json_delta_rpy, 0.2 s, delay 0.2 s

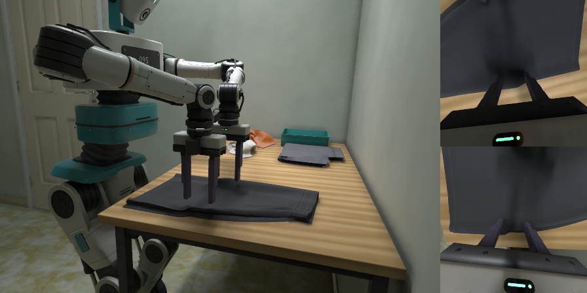R 434 -181 823, 0 0 -100, 100 -4 0, 60. L 442 10 824, 0 0 -100, -100 4 0, 60. Base. Camera 740 -836 1120, -35 91 -22, 93 36 2

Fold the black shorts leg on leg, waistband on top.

{"right": {"position": {"x": -0.2, "y": 1.0, "z": -9.2}}, "left": {"position": {"x": -0.3, "y": 0.0, "z": -9.3}}}
